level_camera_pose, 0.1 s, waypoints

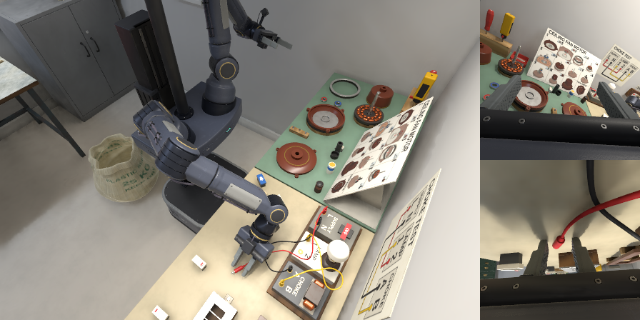R -36 859 244, -48 70 -53, 74 -1 -67, 34. L 154 594 1066, 72 7 -69, -60 -43 -67, 110. Base. Camera 876, -3 79 61, 100 4 0
R491715311452570447574499433034 L538648517572507431440457433110 B500500500

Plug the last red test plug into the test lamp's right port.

R491715311453570447574499433000 L539648517572507431439457433110
